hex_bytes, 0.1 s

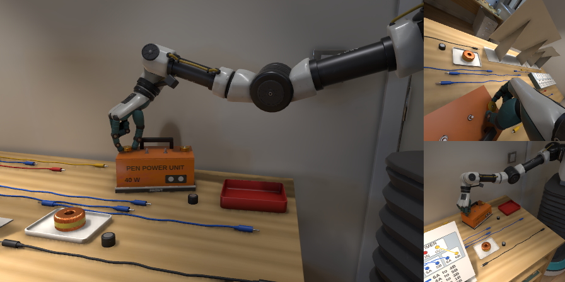R -215 211 801, 0 100 0, -82 0 -58, 12, tips 17 29 124, 15 66 126, 7 45 63, -10 42 56, -22 42 51. Base. Camera 1138, 1 23 97, 100 -3 0

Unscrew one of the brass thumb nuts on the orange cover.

8077FE80180180195FD82800800800800800800800800800800800800800800800800800800
